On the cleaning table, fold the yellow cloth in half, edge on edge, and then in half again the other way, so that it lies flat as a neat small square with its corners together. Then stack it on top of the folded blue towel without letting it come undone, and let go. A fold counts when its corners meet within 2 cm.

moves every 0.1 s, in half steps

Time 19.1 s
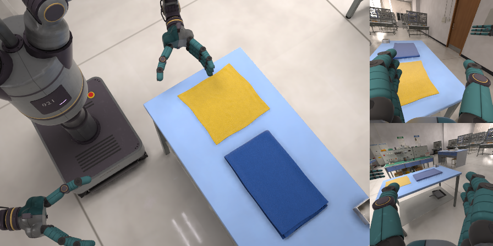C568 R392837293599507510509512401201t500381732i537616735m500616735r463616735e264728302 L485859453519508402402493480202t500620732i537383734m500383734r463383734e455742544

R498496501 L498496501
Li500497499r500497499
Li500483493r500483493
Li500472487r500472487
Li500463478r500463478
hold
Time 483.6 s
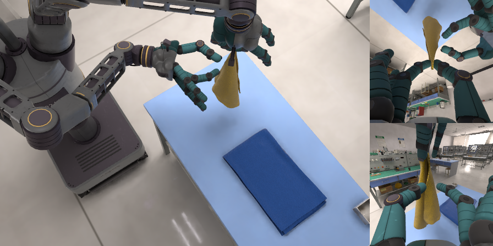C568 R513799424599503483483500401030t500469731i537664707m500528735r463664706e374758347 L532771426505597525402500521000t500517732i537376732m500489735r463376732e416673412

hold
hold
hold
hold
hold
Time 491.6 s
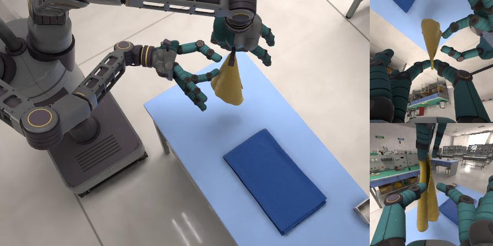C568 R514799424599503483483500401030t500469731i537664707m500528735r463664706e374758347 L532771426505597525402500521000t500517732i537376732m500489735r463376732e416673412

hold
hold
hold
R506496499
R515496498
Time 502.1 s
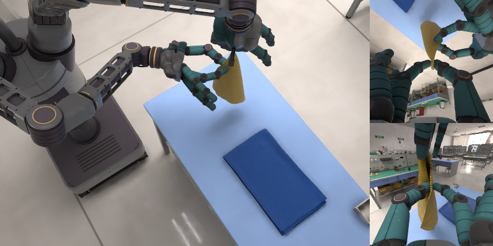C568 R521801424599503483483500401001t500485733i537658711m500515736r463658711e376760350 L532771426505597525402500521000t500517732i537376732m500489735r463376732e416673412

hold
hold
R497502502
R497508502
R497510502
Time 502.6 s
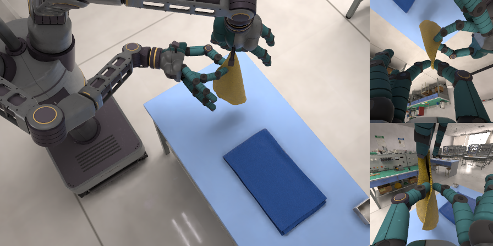C568 R521802424599503483483500401001t500485733i537659711m500515736r463658711e377760351 L532771426505597525402500521000t500517732i537376732m500489735r463376732e416673412

R496510500
R496512500
R496512500
R496510500
R496510500
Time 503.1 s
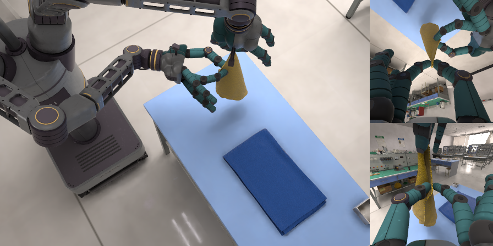C568 R521805424599503483483500401001t500485733i537659711m500515736r463658711e377763351 L532772426505597525402500521000t500517732i537376732m500489735r463376732e416673412

R496512500
R497512502
R496508500
R496504500
hold
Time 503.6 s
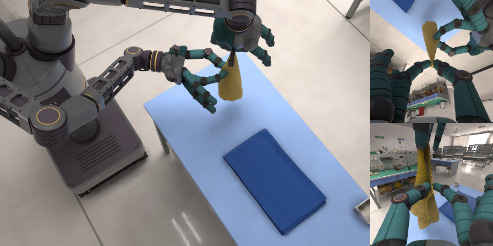C568 R521807424599503483483500401001t500485733i537659711m500514736r463658711e377764351 L532772426505597526402500521000t500517732i537376732m500489735r463376732e416673412

hold
hold
hold
hold
hold
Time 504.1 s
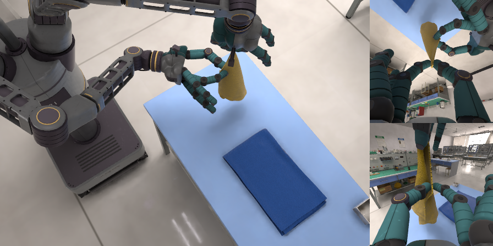C568 R521807424599503483483500401001t500485733i537659711m500514736r463658711e377764351 L532772426505597526402500521000t500517732i537376732m500489735r463376732e416673412

hold
hold
R496496500t500504498m500493497
R496492500t500506498i500499501m500490496r500500501
R496492500t500503498i500501499m500494497r500501499
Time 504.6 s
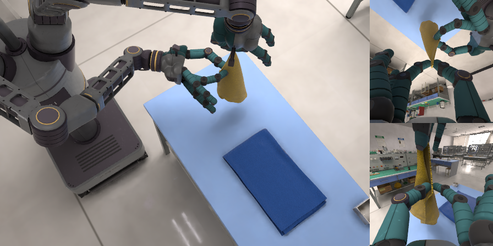C568 R521807424599503483483500401001t500485733i537658711m500514736r463659711e377764351 L532772426505597526402500521000t500517732i537376732m500489735r463376732e416673412

Rt500498499i500504497m500500498r500503497
Rt500494499i500506495m500504498r500504496
Rt500493500m500505499
Rm500505500
Rm500502500r500504496
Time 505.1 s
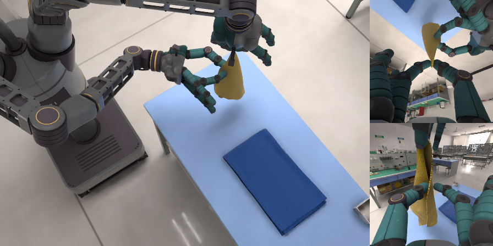C568 R521807424599503483483500401012t500478732i537663708m500519734r463659711e377763351 L532771426505597525402500521000t500517732i537376732m500489735r463376732e416673412

Rt500499500i500502498r500506494
R497496502
R497504502r500506494
R494514501r500506494
R494522501i500503497
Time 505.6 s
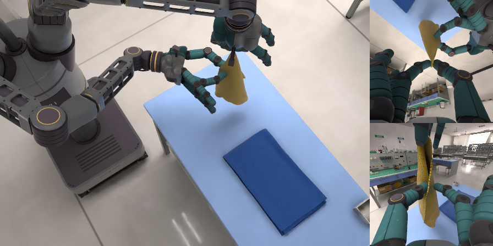C568 R521809424599503483483500401013t500478732i537662709m500519734r463657713e377764351 L532771426505597525402500521000t500517732i537376732m500489735r463376732e416673412

R496524500r500507494
R496522500
R494520501i500504496
R494522501
R494524501
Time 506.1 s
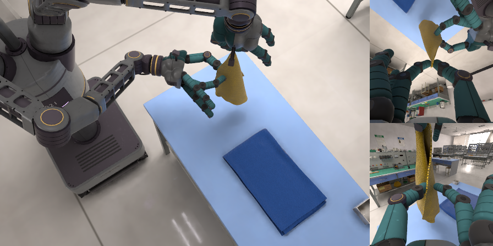C568 R520816424599503483483500401013t500478732i537661709m500519734r463664707e377769352 L532771426505597525402500521000t500517732i537376732m500489735r463376732e416673412

R496524500
R496522500
R496520500
R494518501
hold
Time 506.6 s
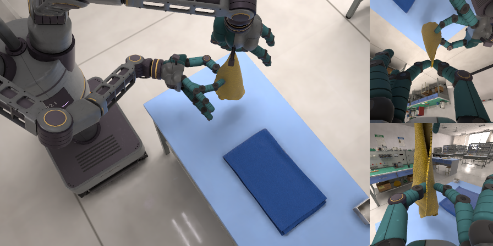C568 R520823424599503483483500401013t500478732i537661709m500519734r463664707e378773353 L532771426505597525402500521000t500517732i537376732m500489735r463376732e416673412

R497500502
hold
hold
hold
hold
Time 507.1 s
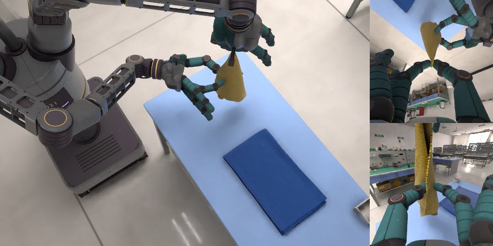C568 R520823424599503483483500401013t500478732i537661709m500519734r463664707e378773353 L532771426505597525402500521000t500517732i537376732m500489735r463376732e416673412

hold
hold
hold
hold
hold
